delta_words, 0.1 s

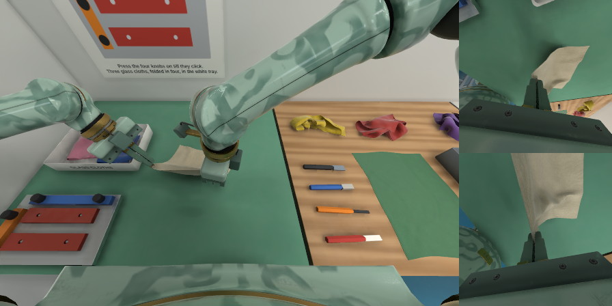R -26 360 178, -6 100 0, 20 1 98, 2. L -235 374 234, 46 88 -10, 47 -14 87, 2. Base. Head 0 55. Camera 1290, 0 82 57, 100 0 0

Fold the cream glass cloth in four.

R left 2 down 12 near 10 tipaway 0 close 2 L left 3 down 12 near 8 open 2 B500500500 E499500
